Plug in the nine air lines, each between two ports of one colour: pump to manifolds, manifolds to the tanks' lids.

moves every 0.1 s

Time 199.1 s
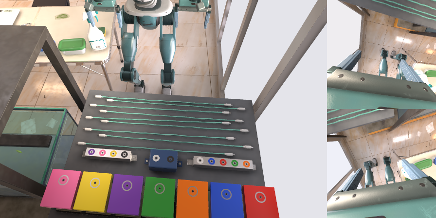C558 R437659458501600499400501507110e369615491 L527654450500600500400500506110e585611496

hold
R500498500 L500498500
R500492500e500492500 L500492500e500492500
R500484500e500483500 L500484500e500483500
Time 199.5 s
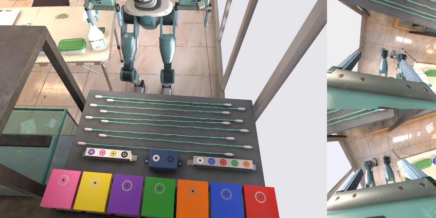C558 R437657458501600499400501507110e369614491 L527652450500600500400500506110e585610497

R500476500e500477500 L500476500e500477500
R500473500e501476500 L500472500e499476500
R500475500e501477500 L500475500e499477500
R500477500e500478500 L500478500e500479500
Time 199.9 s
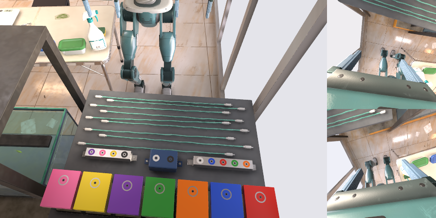C558 R437646458500600499400501507110e369604491 L527640450500600500400500507110e585600497

R500480500e500479500 L500480500e500479500
R500480500e500479500 L500480500e500479500
R500480500e500480500 L500480500e500479500
R500479500e500479500 L500479500e500480500
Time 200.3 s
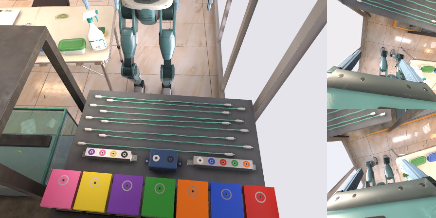C558 R437637458501600499400501507110e369595491 L527632450500600500400500506110e585592497

R500483500e499481500 L500482500e501481500
R500489500e499485499 L500489500e501485500
L500497500
hold
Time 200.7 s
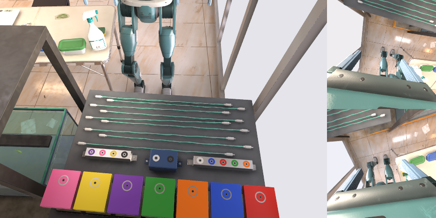C558 R437633458501600499400501507110e369589491 L527628450500600500400500507110e585586496

hold
R500499500
hold
R502500501501502496460 L497506498502497503460
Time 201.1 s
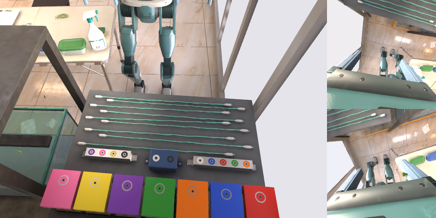C558 R437633458501600499400501508110e369589491 L527628450500600500400500506108e585586496

R506500501503506489460 L493517495505492508460
R511499501506511482460 L487529492509486513460
R514496500509515476460 L482538490512481516460
R516494499510517473460 L478542489514478518460
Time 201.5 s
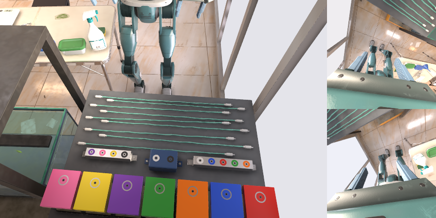C558 R441632459529595507407526526078e364595493 L521641446479597512403481483072e586592494

R516491496510518473460 L476542489515477519460e501522492
R516487493511518473460 L474540489515476519460
R516484489511518472460 L473538488515475518463
R515483486511518473467e488517510 L472536488515475517500
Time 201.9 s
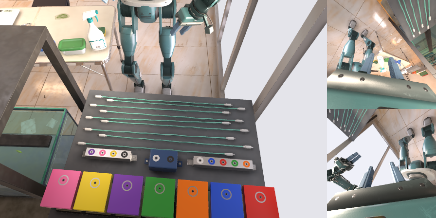C558 R447628456561579509429550550046e357604497 L511656442452586518420466451041e586602490

R513481483511518473500e490517509 L472534487515475516500
R512479479511518473500e492518507 L471532487514475516500
R510479475512518473500e494517506 L470531486514475516500
R509479473512518474500e495517505 L470528485515475516500
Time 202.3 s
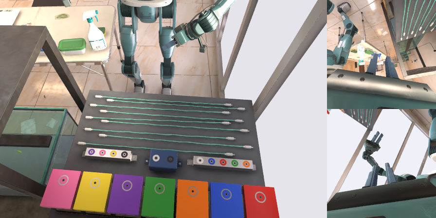C558 R453618446590544499472559576022e354610500 L498672435426566511457466416022e584613487

R507479470512519473500 L471526484515475516500
R505479467512518473500 L471521482514474515500
R503482464512518474500 L471521482515474515500
R502484462513518474500 L473519481515474515500
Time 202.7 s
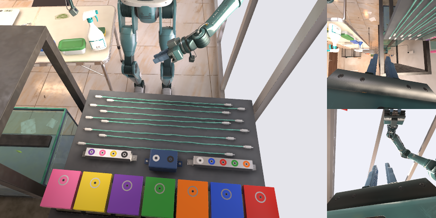C558 R455610432597510479514546588022e353619500 L486682428412547493497481402022e581625484

R500487461513518474500 L475517480515474515500
R498490460513518474500 L476514479514474515500
R496493460513518474500 L478512479514474515500
R495498460514518474500 L481511479515474515500
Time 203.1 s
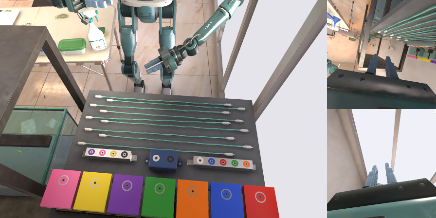C558 R454607415587482454549515586022e358631497 L477688419411532468536505407022e577639485

R493503461515518475500 L484509479515474515500
R492507463515518475500 L487508479515474515500
R490511465516519475500 L490507479515474514500
R489517467517519476500 L494507480515474514500
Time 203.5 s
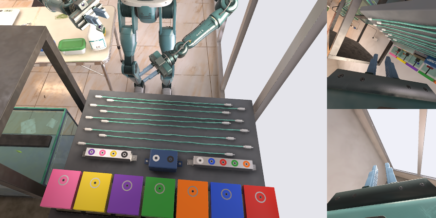C558 R450610400562469428568475569022e368647495 L472692410422524442563535430022e571655489

R488520471517518477500 L497506482515475514500
R487525475518518477500e540539502 L501507483516474514500
R486529478519518478500e542536504 L504506484517474513500e472535522
R485534483520517478500e541531505 L507507486517475513500
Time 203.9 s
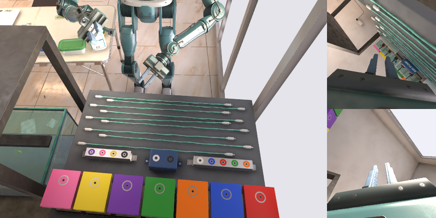C558 R445622390532477408568438539022e384662495 L473695403442527423572561467022e561671497

R485537487520517478500e538526505 L510507489517475513500
R485540491521517478500e536521505 L513506491518475513500
R486542496522516479500e533517505 L514506493518475513500
R486544501523515480500 L516506495518476512500
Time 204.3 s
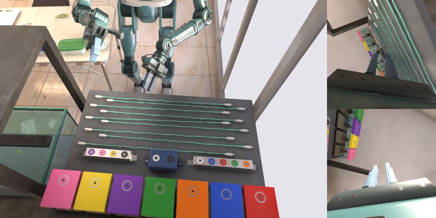C558 R440637387508498400552415506022e398672498 L478698400463537415565576505022e549680504

R486547506523515480500 L518507498519476513500
R487548510523515480500 L521505501520476513500
R488549514524515480500 L522506504520476513500
R488549519525514480500 L523505507520477513500
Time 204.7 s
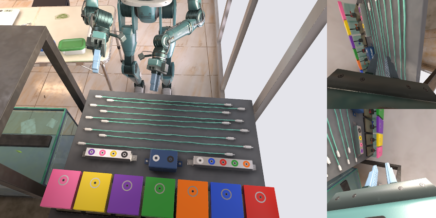C558 R434657391492532406524409467022e408676501 L486700401483556419541579546022e540683505

R489549523525514480500 L524505510521477513500
R490548527524514480500 L525503512521478513500
R491547531524513480500 L525502515521478513500
R491545534524513479500e516507510 L526501518521479513500
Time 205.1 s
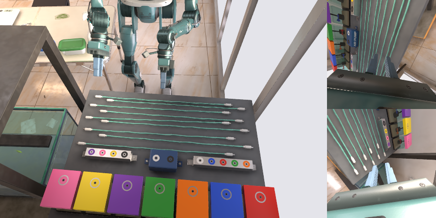C558 R430678402489566426489425435022e415679504 L496702406493576435506565576022e534684505

R491543537524513479500 L527501521521479514500
R493540539524513480500 L527500523521479514500
R492538541524513480500 L527499525521480514500
R493531538521512482500 L523498524519483513500
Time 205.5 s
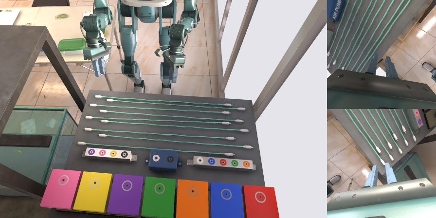C558 R426697421503591458454464419022e419682509 L509702417491592461466534588022e532684504

R494523531516509486500 L517498519515487510500
R496513520510506491500 L510499513510491506500
R498506509 L505499506
L501500501501499501500
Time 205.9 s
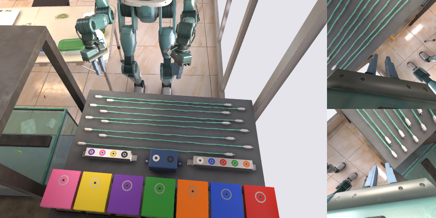C558 R424701428510595469445480419022e421683512 L512701422487595471454520587022e532683504

L501500499
hold
hold
L500500500
B506502500
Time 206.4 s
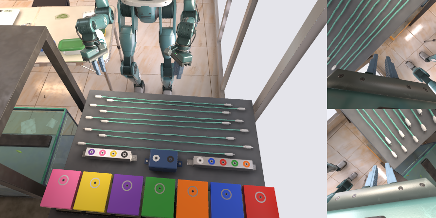C558 R424701428510595469445480419022e421683512 L512701422486595471454520587022e532683504

B517504500
B531507500
R500502498501500500500 B543510500
B552512499
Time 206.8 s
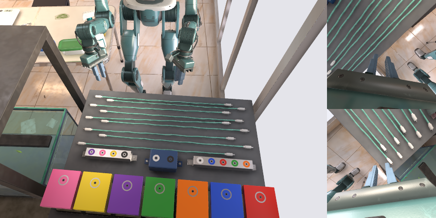C558 R426701417510595469445480419022e422683500 L514701411486595471454520587022e534683493

B558514499
B562515500
B564515500
B563515500
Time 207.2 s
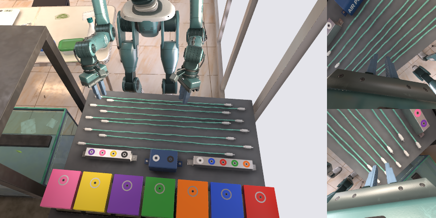C558 R430701394510595470445480419022e427683474 L518701388486595471454520587022e538683466

B559514499
B553513499
B544510500
B534508500
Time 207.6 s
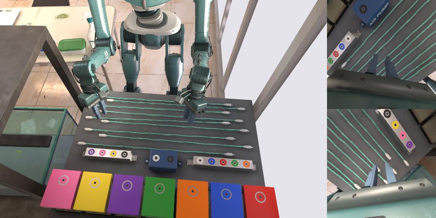C558 R434702367510595470445480419022e430683451 L522702361486595471455520587022e542683443

B522505500
hold
hold
hold
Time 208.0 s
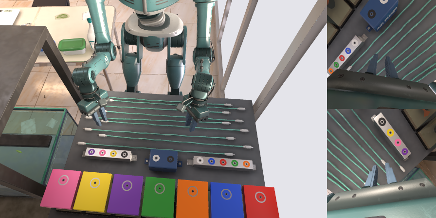C558 R435701361510595470445480419022e431683445 L523701355486595471455520587022e542683438

R497501498502498503500 L506500497501502497500 B501500500
R494502494504495507500 L512502493503503493500
R491502491505492511500 L517503490505505489500
R490503491506491513500 L520503490506507487500
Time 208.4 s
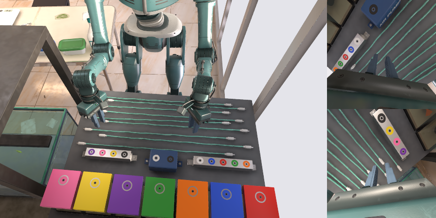C558 R433702359503597474452479415022e429681441 L527702353493597475460520589022e545681434

R489503491507490513500 L523502488506507486500
R489503490507490513500 L523502487506507486500
R488502489507490514500 L523502487506507486500
R488502490507491514500 L523501488506507486500
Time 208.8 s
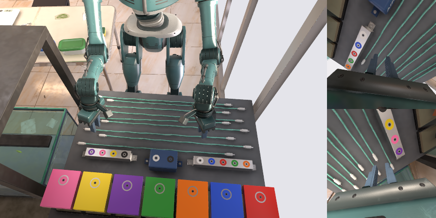C558 R428703355487598483469480407022e425676434 L537703348511598484474518595022e549675425

R488501490507491514500 L524501488506507486500
R488502490507490514500 L524501487506507486500
R488501489507490514500 L523502487506507486500
R489501489507490513500 L523501487506507485500
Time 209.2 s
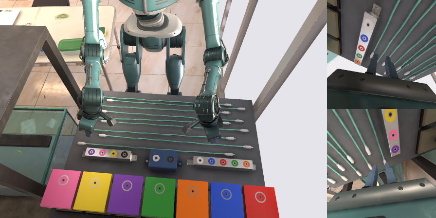C558 R423704351469595490486485402022e423670427 L547703343530595491487513598022e552668418

R489501488506490513500 L523501487506507485500
R489502489506490513500 L522501488505507486500
R489504490507491514500 L520504489505507487500
R491507491506491513500 L518507490505506487500
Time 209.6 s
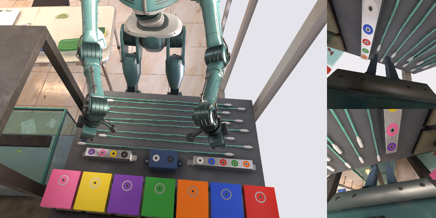C558 R419704347454589493501492400022e423663422 L555704339546589495498507600022e551661413

R494508493505493510500 L512508492504505490500
R495507497503495506500 L507506496503504493500
R498503498501497503500 L503504499
R499503500501499502500 L501502499500501498500
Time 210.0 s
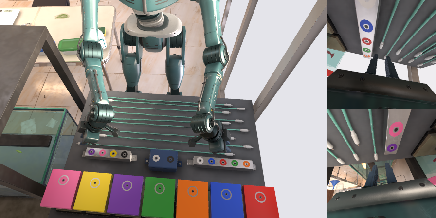C558 R416707344444582493511499401022e425661420 L560707336557582497505501600022e549659411

hold
R500500500500500500500
hold
R500500500
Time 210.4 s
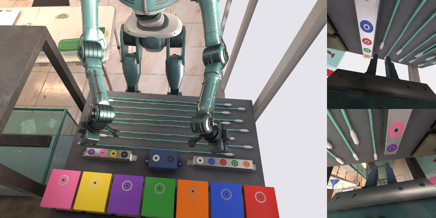C558 R416707344443582493511500401022e425661420 L560707336558582496506501600022e549659411

hold
R500501502500503500500
R500501505500507500500
R500501506500509500500
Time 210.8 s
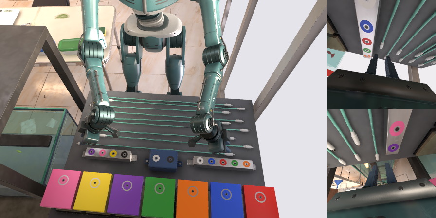C558 R416708345443582496507500400022e426660419 L560707336558582496506501600022e549659411

R500501506500510500500
R499501506500509500500
R499501504500507500500
R500501503
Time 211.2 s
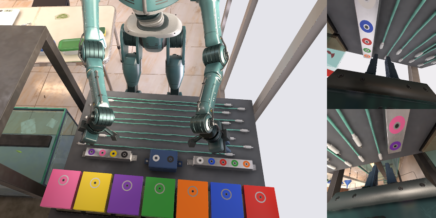C558 R416708348442582504493500400022e427658418 L560707336558582496506501600022e549659411

R500500501500502500500
hold
R500500500
hold
hold
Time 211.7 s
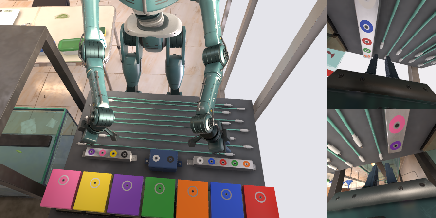C558 R416708348443582504492500400022e428658418 L560707336558582496506501600022e549659411

R493508501 L505510498501501500500
R487517503500501500500 L509520497
R488522503 L507524497500502500500
R493520501500501500500 L504523498
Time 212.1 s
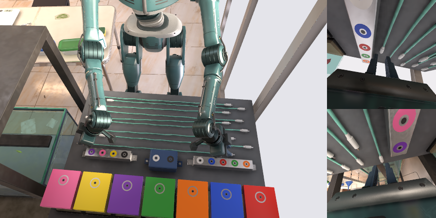C558 R412715349443582505491500400022e426659418 L563715335558582496508500600022e548658410

R496516500 L504519501
R497512500 L504514503
R498508501 L502512503
R499506500 L501511502
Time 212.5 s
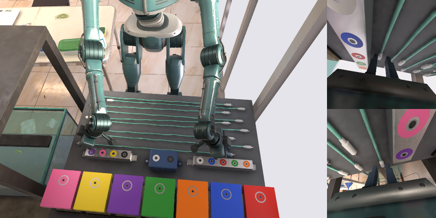C558 R411719349443582505491500400022e427658418 L564721336558582495508500600022e547659411

R500507501
R501508502 L500502500
hold
R500502501
